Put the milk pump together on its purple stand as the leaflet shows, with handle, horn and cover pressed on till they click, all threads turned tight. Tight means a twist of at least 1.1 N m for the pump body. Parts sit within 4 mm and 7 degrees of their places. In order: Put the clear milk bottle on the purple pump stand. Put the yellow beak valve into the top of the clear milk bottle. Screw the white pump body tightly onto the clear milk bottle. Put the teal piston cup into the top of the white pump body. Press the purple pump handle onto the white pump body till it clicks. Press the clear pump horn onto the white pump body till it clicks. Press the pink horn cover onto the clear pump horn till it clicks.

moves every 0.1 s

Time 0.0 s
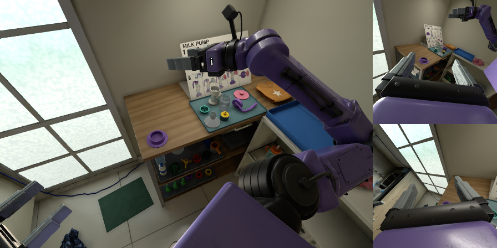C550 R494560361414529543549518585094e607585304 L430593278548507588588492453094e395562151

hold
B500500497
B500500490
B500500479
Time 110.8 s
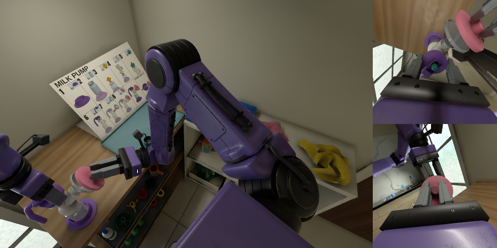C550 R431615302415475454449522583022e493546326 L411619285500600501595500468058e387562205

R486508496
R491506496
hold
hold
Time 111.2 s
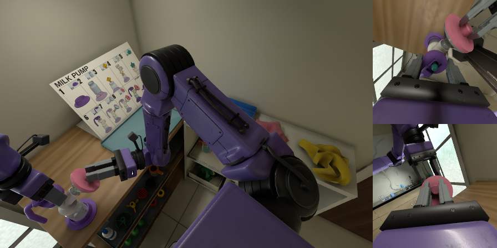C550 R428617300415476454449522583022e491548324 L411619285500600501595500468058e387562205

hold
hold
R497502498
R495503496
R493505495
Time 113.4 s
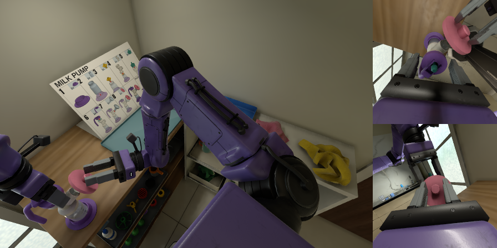C550 R427617300415476454449522583040e490548324 L411619285500600500595500468075e387563205

R502500501 L500498500
R509501504 L500491499
R518501509 L500481499
R529500515 L500472500
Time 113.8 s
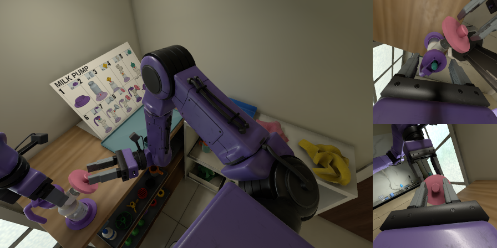C550 R430618301414476454449522583040e491548325 L411616285501600500595499467075e387562205

R537497517 L500466500
R542491515498499500500 L500459500
R543484509496499499500 L500453500
R541476498497499499500 L500448500
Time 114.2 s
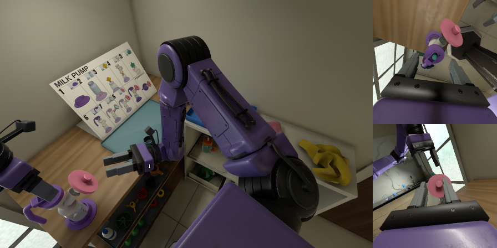C550 R442615306414476454449524582040e499546330 L411604285501600500595500468075e388556204

R539470489499500500500 L501448499
R532469485502500501500 L501455499
R525473485503500502500 L501465499
R515482489 L500478500
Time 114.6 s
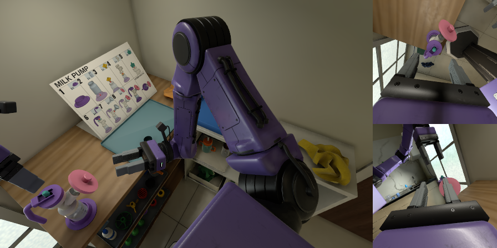C550 R452606302414476454449523583040e507537331 L411591285501600500595500467075e390549204

L499488500
hold
hold
L500500500
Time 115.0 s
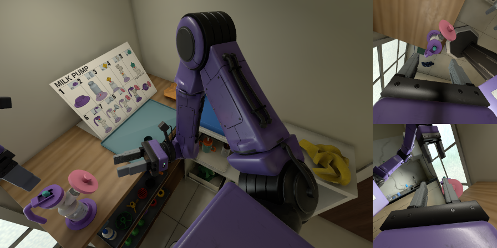C550 R453605301415476454449522583040e509535330 L411589285501600500595499467075e391547204

hold
hold
hold
hold
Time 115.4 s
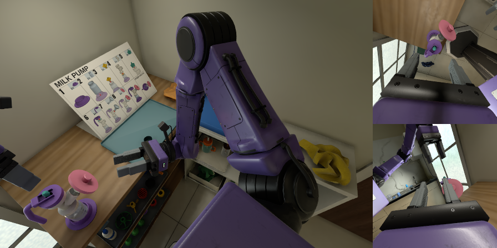C550 R453605301415476454449522583040e509535330 L411589285501600500595499467075e391547204

hold
hold
hold
hold
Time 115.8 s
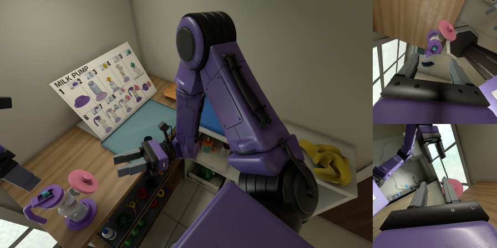C550 R453605301415476454449522583040e509535330 L411589285501600500595499467075e391547204

done
